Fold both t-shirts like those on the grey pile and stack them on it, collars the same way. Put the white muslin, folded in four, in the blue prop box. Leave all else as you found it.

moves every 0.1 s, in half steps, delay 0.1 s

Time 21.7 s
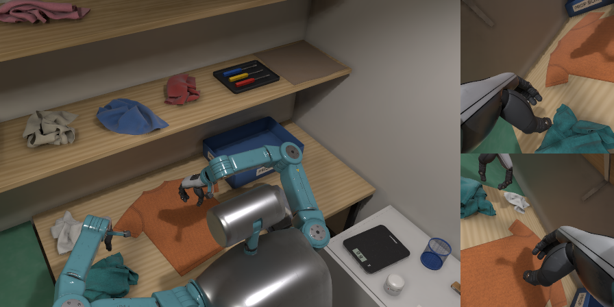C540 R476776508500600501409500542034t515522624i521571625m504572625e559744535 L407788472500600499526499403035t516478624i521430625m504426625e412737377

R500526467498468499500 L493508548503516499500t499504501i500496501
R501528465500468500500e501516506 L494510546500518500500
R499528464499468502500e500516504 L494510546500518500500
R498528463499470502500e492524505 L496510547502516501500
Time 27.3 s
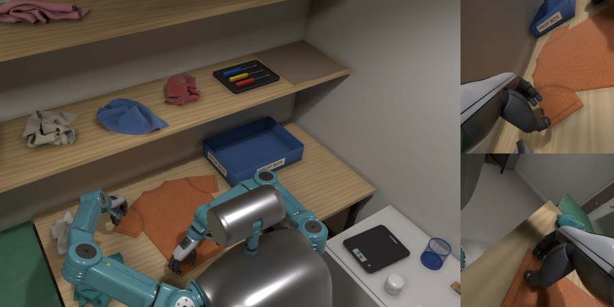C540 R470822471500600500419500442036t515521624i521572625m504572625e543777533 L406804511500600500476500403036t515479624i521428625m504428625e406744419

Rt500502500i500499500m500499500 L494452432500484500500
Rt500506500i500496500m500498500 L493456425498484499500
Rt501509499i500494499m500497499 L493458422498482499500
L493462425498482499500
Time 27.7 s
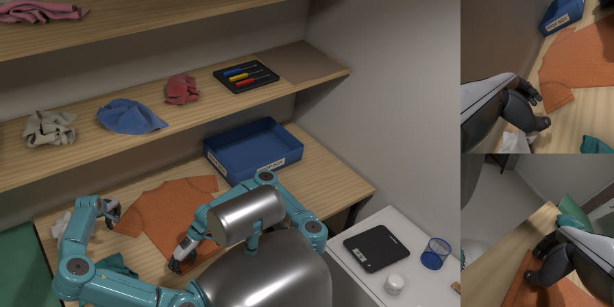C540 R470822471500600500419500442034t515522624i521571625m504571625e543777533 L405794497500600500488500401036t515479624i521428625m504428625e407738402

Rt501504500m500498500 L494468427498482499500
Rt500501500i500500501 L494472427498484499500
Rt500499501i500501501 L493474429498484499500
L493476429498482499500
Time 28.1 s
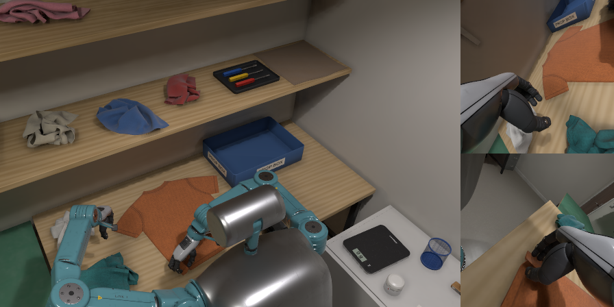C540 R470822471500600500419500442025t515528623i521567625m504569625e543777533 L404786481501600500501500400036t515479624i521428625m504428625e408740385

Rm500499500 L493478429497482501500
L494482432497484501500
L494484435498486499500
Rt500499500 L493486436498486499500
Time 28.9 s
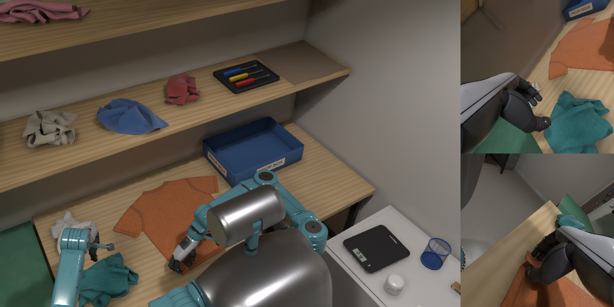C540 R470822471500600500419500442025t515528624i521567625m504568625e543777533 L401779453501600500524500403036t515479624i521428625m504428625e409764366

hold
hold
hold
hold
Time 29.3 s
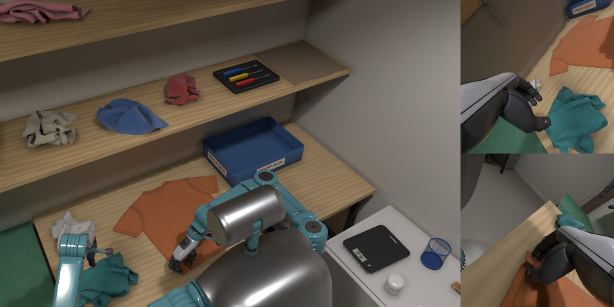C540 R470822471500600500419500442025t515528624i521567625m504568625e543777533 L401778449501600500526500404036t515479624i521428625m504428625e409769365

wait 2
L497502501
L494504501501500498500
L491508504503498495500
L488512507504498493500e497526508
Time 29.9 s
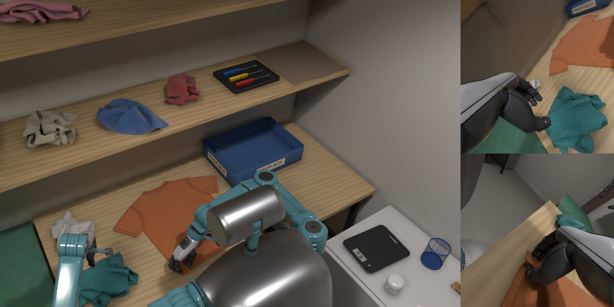C540 R470822471500600500419500442025t515527624i521567625m504568625e543777533 L400779449501600500526500403036t515479624i521428625m504428625e409770365

L487514509505500492500e495532511
L487514513507500493500e495530516
L488518519506502490500e495532516
Rt500498500 L490520527506504490500e492534523
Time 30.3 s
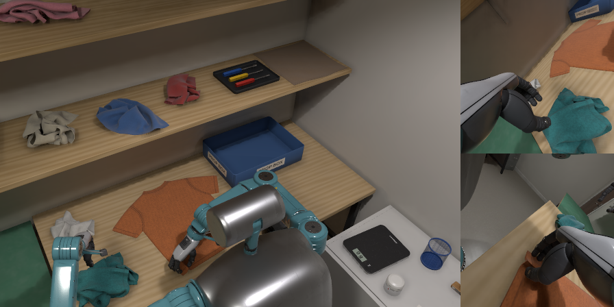C540 R470822471500600500419500442025t515527624i521567625m504567625e543777533 L398781451507600504527502404036t515479624i521428625m504428625e408775367

L494520536506506490500e489536536
L498520544506508490500e488534542
Rt500499501m500500501 L503518554505512492500e487528546
L509516560505514496500e486522555
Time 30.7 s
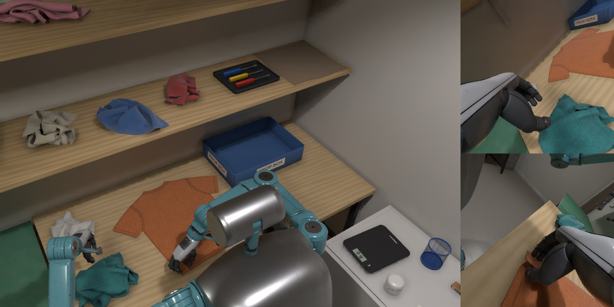C540 R470822471500600500419500442025t515527623i521567625m504567625e543777533 L397786458515598508523505403036t515479624i521428625m504428625e406782374

L515510566504516498500e486514562
L521506571503516499500e487506565
L526500571501518503500e487496565
L529496570498518506500e489488566
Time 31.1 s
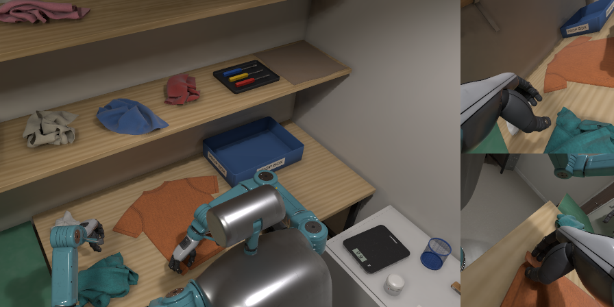C540 R470822471500600500419500442025t515527624i521567625m504567625e543777533 L400788472519598509512506401036t515479624i521428625m504428625e403785388

L528492568499518509500e491480563
L530488562498518511500e494474558
Rm500499500 L529488554497516512500e496468554
L525486547498512515500e499468547
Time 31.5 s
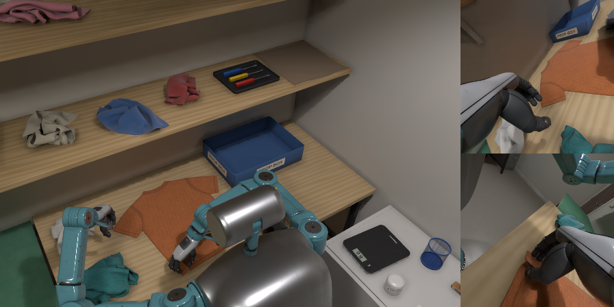C540 R470822471500600500419500442025t515527624i521567625m504567625e543777533 L406786486514599504498505400036t515479624i521428625m504428625e401781402

L520486539499510513500e500470540
L517488532497508512500e501472532
L514490526498506511500e501476524
L510492518499506509500e502484515
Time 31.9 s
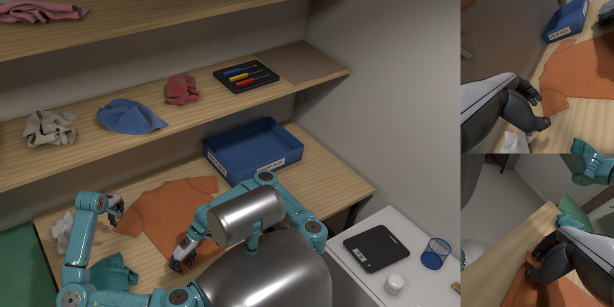C540 R470822471500600500419500442024t515527624i521567625m504566625e543777533 L411784495504600501489501401036t515479624i521428625m504428625e400775411

L504494509e501490510
L501498506e501494503
hold
L500500500
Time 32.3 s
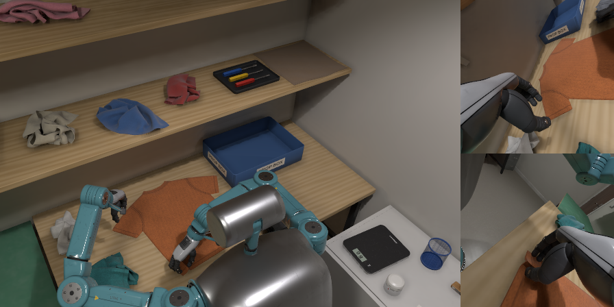C540 R470822471500600500419500442024t515527624i521567625m504566625e543777533 L412782497500600500486500401036t515479624i521428625m504428625e401772413

hold
Rt500499500
hold
L498506506
L494520520500504500500
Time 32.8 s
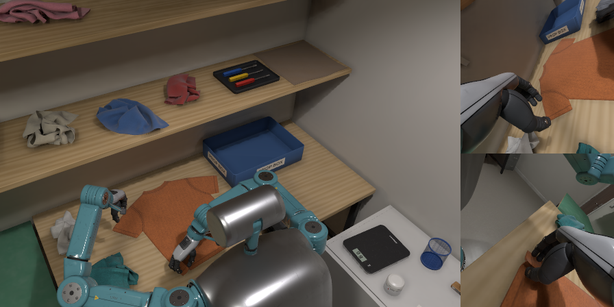C540 R470822471500600500419500442024t515527624i521567625m504566625e543777533 L412782497500600500487500401036t515479624i521428625m504428625e401772413

L490534534499508502500
L488546542500510500500
L486554544500512500500
L488562542500512500500
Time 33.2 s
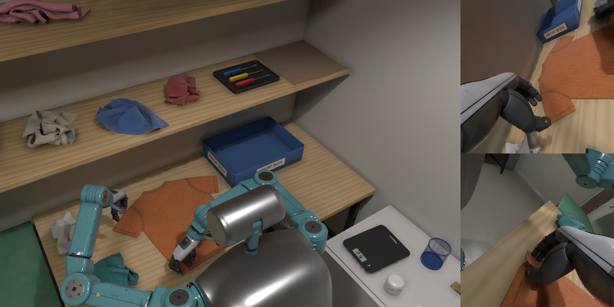C540 R470822471500600500419500442024t515527624i521567625m504566625e543777533 L410789504500600500482500402036t515479624i521428625m504428625e402774418

L489566540502512501500
L490568534502512501500
L492568528500512500500
L492568523
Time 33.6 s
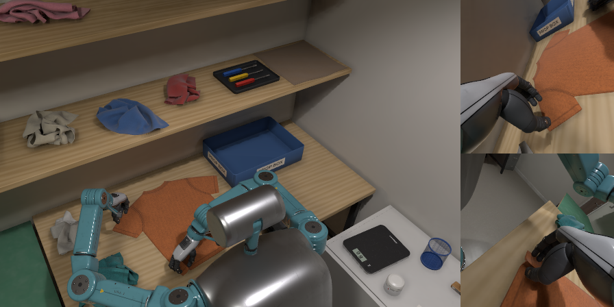C540 R470822471500600500419500442024t515527624i521567625m504566625e543777533 L408802512500600500473500404036t515479624i521428625m504428625e404780423

L494564517
L495558511
L496548507
L497526505
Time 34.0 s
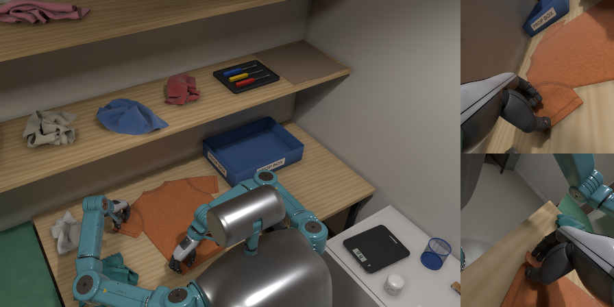C540 R470822471500600500419500442024t515527624i521567625m504566625e543777533 L406816516500600500470500405036t515479624i521428625m504428625e406786426

L499508502
hold
hold
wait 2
L500504500
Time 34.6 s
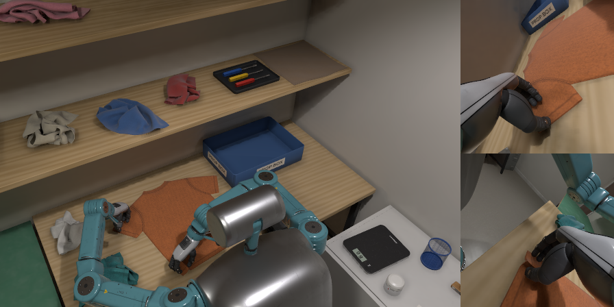C540 R470822471500600500419500442024t515527624i521567625m504566625e543777533 L406819516500600500470500405036t515479624i521428625m504428625e406788426

L500512500
L500514500
L500512500
L499508502
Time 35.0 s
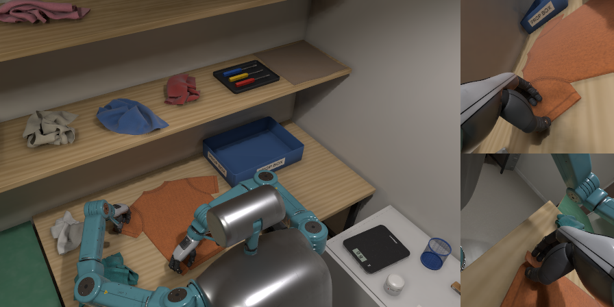C540 R470822471500600500419500442024t515527624i521567625m504566625e543777533 L406821516500600500470500405036t515479624i521428625m504428625e406788425

L500508500
L500510500i500501500
Lt501499500
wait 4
R501506503t500504500i500497500m500499500 Lt500496500i500503500m500503500
R502506504t501515496i500490497m500495498 L501508503t500495500i500504500m500505500
R504506505t502526491i499483494m500491497 L501508506i500504500
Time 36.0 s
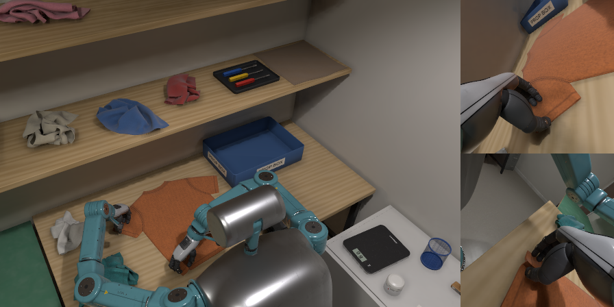C540 R470822471500600500419500442024t515528624i521567625m504566625e543777533 L406822516500600500470500405035t515479624i521429625m504429625e406789425

R505506503t503530487i499481493m500489496 L500510507t500495500i500504500m500505500
R505502503t503520491 L500508507t500495500i500504500m500504500
R507504504t503519491i500486495m500494498 L501510506i500504500m500504500
R506506506t503519491i500484494m501494498 L503510507t501495500i500504500m500504500
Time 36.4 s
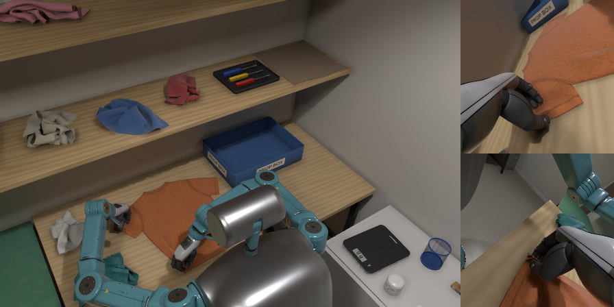C540 R471822472500600500419500442000t516543620i520557623m504557622e545778534 L406822517500600500470500405024t515474624i521434625m504435625e407788427

R506506506t503520490i499483493m501493498 L503508507t501495500i500504500m500504500
R507506504t503521490i498483493m500493498 L502510508500502500500t501494500i500504500m500504500
Ri498482493m500493498 L502510508t500494500i500504500m500504500
Rt503522489m500492497 L500510507t500494499i500504500m500504500
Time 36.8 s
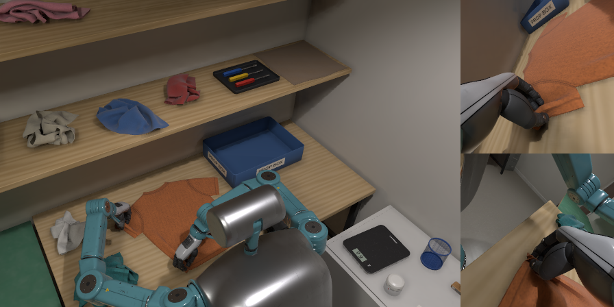C540 R473822472500600500419500442000t516544620i521557623m504556623e546778535 L407822519500600500469500405015t515470625i521439625m504440625e407788428

R501508503i499480492 L501510506t500494499i500504500m500504500
Rt504523489m501492497 L501508506t500494499i500504500m500504500
Rt504524488i501480491 Lt501495500i500504500m500504500
Rm501492497 Li500505500m500504500
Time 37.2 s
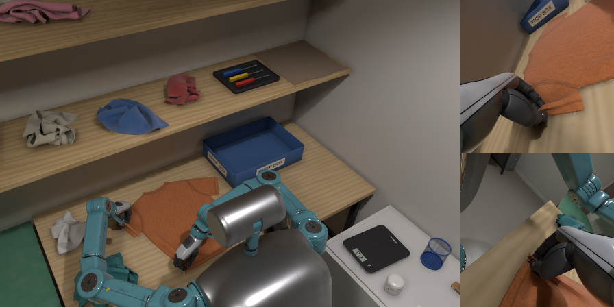C540 R473822472500600500419499442000t514543621i517557624m504554623e546778535 L407822520500600500469500405005t514465624i521444625m504445625e408788429

Ri503479491 L499510502t501495500i500505500m500505500
R500506504 Lt501494500i500506499m500505500
L500510500t501498500i500506499m500505500
Rt503526487m500491496 Lt501486496i499508497m500504498
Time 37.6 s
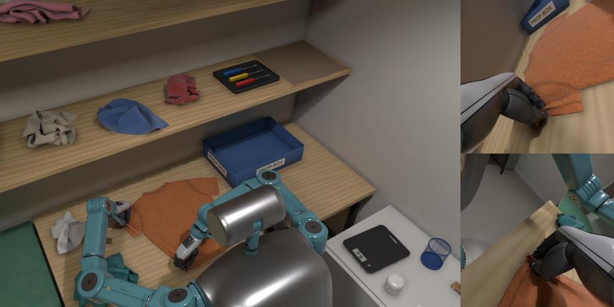C540 R473822473499600500419500442000t516543621i521556624m505554624e546778535 L407821520500600500469500405000t515464626i521448626m504449626e408788429

Lt503473489i498517493m501509495
Ri497480491 L498510499t505461481i497523488m501513492
Lt506460480i498524487
Ri497479490
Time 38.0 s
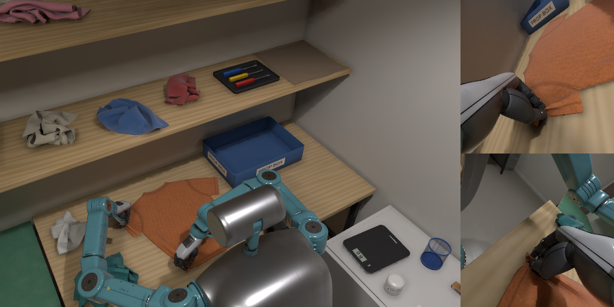C540 R473822473499600500419500442000t516544622i523556625m504553624e546778535 L408821520500600500469500405000t514464625i520450625m505450626e408788429

Rt503526486m500491495
hold
hold
R499508502
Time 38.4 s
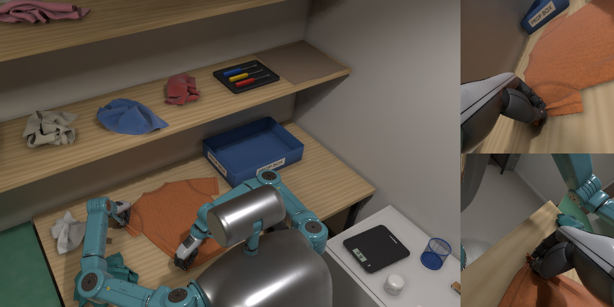C540 R473822472500600500419500442000t514544622i520556625m503553624e546778535 L407821520500600500469500405000t514463625i521450626m505450626e408788429

R499508502500500500500 L500506500
R501504503499500502500 L502496501498500503500
R501500503499500502500 L502484504495500504500
R501496503498500503500 L506474506
R503492502498500503500 L508470505498500503500
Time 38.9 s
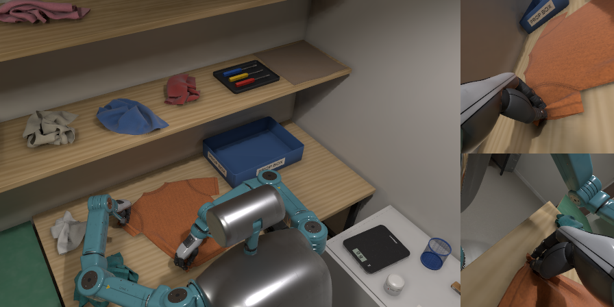C540 R473822473498600499419498441000t514544622i520556625m503553624e547778535 L408819521498600498469498405000t515463625i521450626m505450626e408787430

R503490502498500503500 L510470506497500505500
R503490502497500505500i499478490 L512470510496500507500
R502490504495500504500 L515470514495500504500
R504490505495500504500 L521472516495500504500
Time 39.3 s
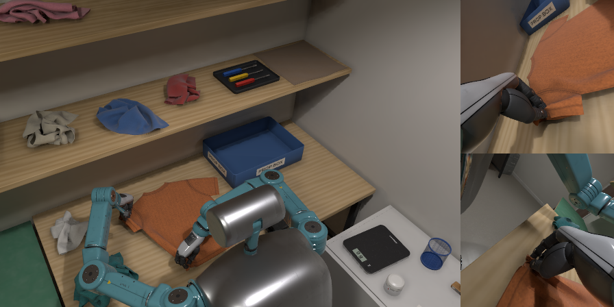C540 R473820473495600497419494442000t515544622i522555625m503553624e549779536 L410813522495600496469494405000t514463625i521450625m505450626e408783433

R507492504497500505500m502491496 L523472517497500505500
R507492504497500505500 L525474521497500505500
R507492504494500506500t504527486 L528476523497500505500
R507492507494500506500 L532478525496500507500
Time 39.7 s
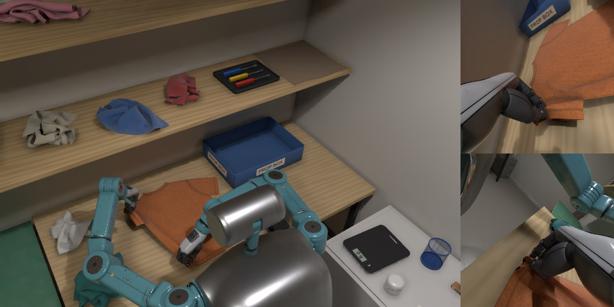C540 R474818474492599494419490442000t515544622i523554625m504553624e552779537 L415807526491599493470491405000t514463625i521450625m505450626e411779439

R508494505497500505500 L533482526496500507500
R508494505497500505500m501490495 L535484527497500505500
R508494505495500504500 L535488527497500505500i497524487
R509496508495500504500i496478489 L537490528495500504500
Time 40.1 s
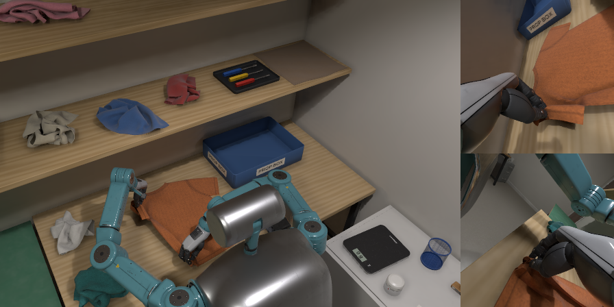C540 R476816475488599490420484442000t516544622i523555625m505553625e557780538 L422803531487599490470487406000t514463625i521450625m505450626e415776446

R509498508497500505500 L537494528495500504500
R509498508497500505500 L537496528497500505500
R507498507497500505500 L537500528496500507500
R508498505496500507500 L538504529496500507500
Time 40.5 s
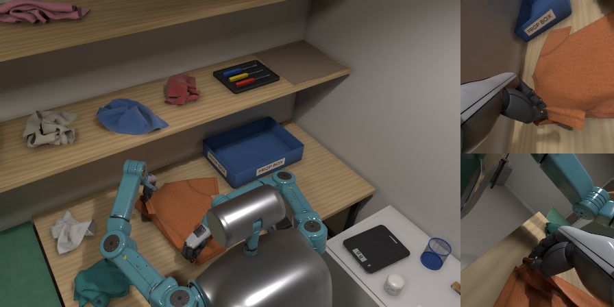C540 R478815477484598488421480443000t516544622i523555625m506553625e561782539 L430802537484598487471482406000t514463625i521450625m505450626e421773454

R510500506494500506500 L538506529497500505500
R509500508495500504500 L537508528497500505500
R507502507497500505500 L535510527497500505500
R508502505497500505500 L533514526497500505500
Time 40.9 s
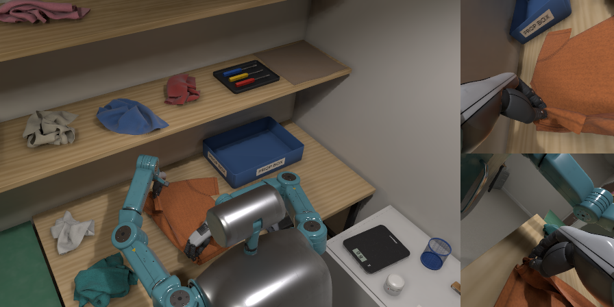C540 R479815478480597484421475444000t516544622i523555625m506553625e566784540 L437803543480597484471478407000t514463625i521450625m505450626e429771461

R508502505497500505500 L532518525497500505500
R507504504495500504500 L528520523496500507500
R506504506494500506500 L527522522496500507500
R506504506496500507500 L525526521497500505500e534494517
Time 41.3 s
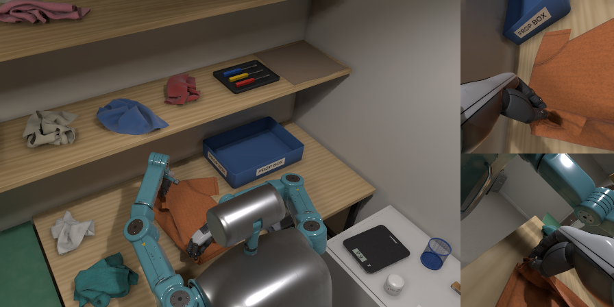C540 R481816479477595481422470444000t516544622i523554625m506553625e570786540 L444807548476595480473474407000t514463625i521450625m505450626e438770467

R507506504497500505500 L521528516497500505500e527494513
R503506502497500505500 L516528512497500505500e526494512
R503506502495500504500 L512528510497500505500e524496511
R503506502497500505500 L509528508497500505500e522498510
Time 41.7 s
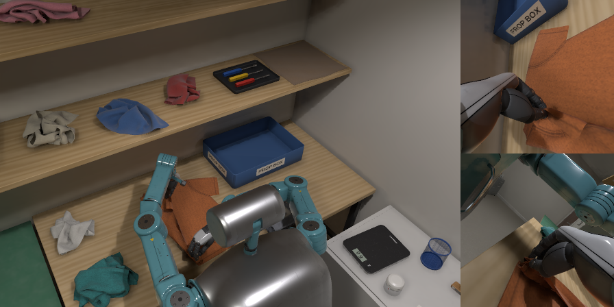C540 R482817480473594479424465445000t516544622i523554625m506553625e574788539 L448813552472593478474470408000t514463625i521450625m505450626e445768470

R502506501497500505500 L507528504497500505500e519504507
R502504501497500505500 L505522503
R502504501 L502514501499500502500
R500502500
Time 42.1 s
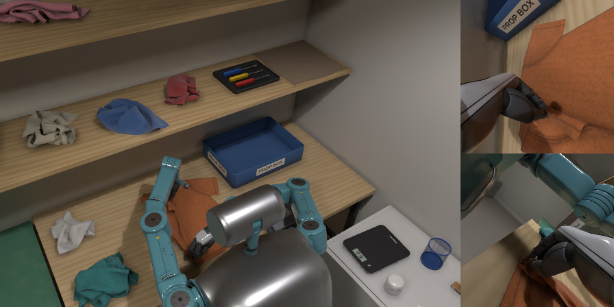C540 R482818480469592477425462446000t516544622i523554625m506553625e577790539 L449818552470592476475468409000t514463625i521450625m505450626e449769472

hold
hold
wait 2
R505500503499502497500t503526487i496480490m499490495 L504500505502502497500t505463482i497523488m500512493
R510498506500502496500t502514493i497489494m499497497 L507498507504502493500t503476489i498511494m499504496
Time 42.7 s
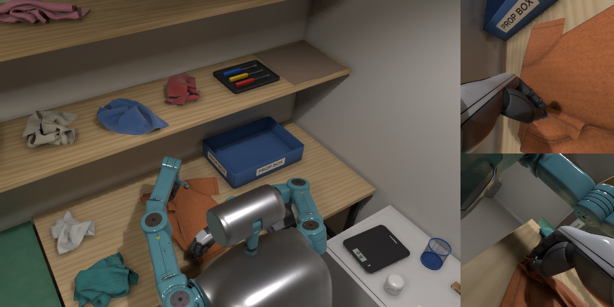C540 R482818480470592477425462446000t516544622i523554625m506553625e577791539 L449818553469592476474468409000t514463625i521450625m505450626e449769472

R511498509502502497500t500494500i498504499m499508500 L510498506505502492500t501498497i500493499m499490499
R511498509502502497500t500483502i499512500m500514501 L508498505505502492500t501511500i500485501m500487500e489496495
R509500508500502496500t500480503i499513501m500514501 L507498507505504492500t502514500i502483500m501484500
R509500508502502494500i500509501m500508501 L507498507505504492500t501513501i501486500
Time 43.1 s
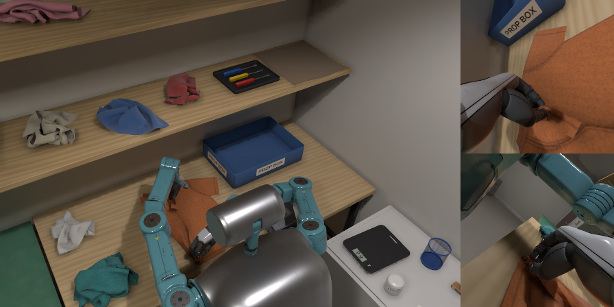C540 R485817482472593478423464447014t515534623i521562625m504564625e579789539 L451818554475595480471473408013t515467624i521439626m504439625e448769472

R509500508504502493500t500495501i500503500m500502500 L508500505505502492500t500505500i500495499m500496500
R510500506506500494500 L508500505507500493500t499500500i499500500
R510500506506500494500 L508500505507500493500t500499500i500502500
R509500508504500493500 L508500505507500493500
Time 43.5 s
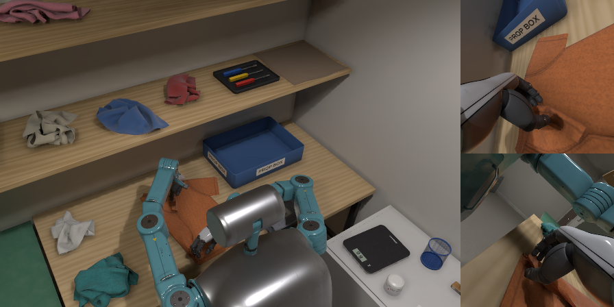C540 R487818484476595481421469447028t515525625i521568625m504568625e580787539 L453818556480597485468479408028t515475624i521431625m504432625e446770471

R509498508504500493500 L508498505506500490500
R510500506504500493500 L508498505506500490500e487500494
R508500505504500493500 L507500504505500492500
R507500507504500493500 L507500504507500493500
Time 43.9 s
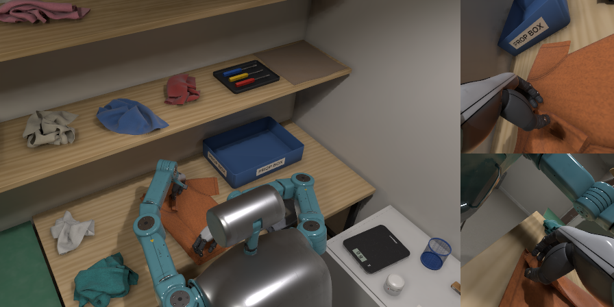C540 R489818485480597484419475446027t515526625i521568625m504568625e580785540 L455817557486598489467485407027t515474624i521432625m504432625e443771470

R507500507506500494500 L510500504507500493500
R508500505505500496500 L508500503505500492500
R507500504502500497500
L502500501501500498500
